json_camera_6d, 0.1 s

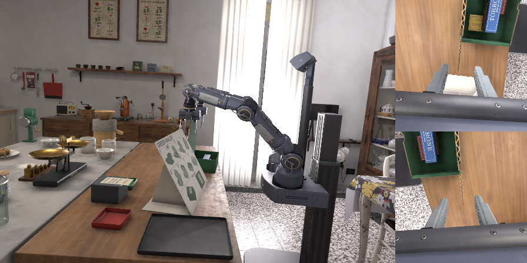R -3 -41 1834, -7 100 1, -99 -7 13, 45. L -46 1 1533, -4 96 28, 99 7 -13, 44. Base. Camera 463, 6 -99 -15
{"right": {"position": [-0.003, -0.041, 1.834], "rotation": [-0.128, -0.002, -0.992, -0.989, -0.075, 0.128], "gripper": 0.045}, "left": {"position": [-0.046, 0.001, 1.533], "rotation": [0.142, -0.275, 0.951, 0.989, 0.074, -0.126], "gripper": 0.044}, "base": [0.000, 0.000, 0.000]}

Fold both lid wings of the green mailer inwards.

{"right": {"position": [-0.005, -0.014, 1.836], "rotation": [-0.128, -0.002, -0.992, -0.989, -0.075, 0.128], "gripper": 0.045}, "left": {"position": [-0.048, 0.027, 1.542], "rotation": [0.150, -0.275, 0.950, 0.988, 0.074, -0.135], "gripper": 0.044}, "base": [0.000, 0.000, 0.000]}
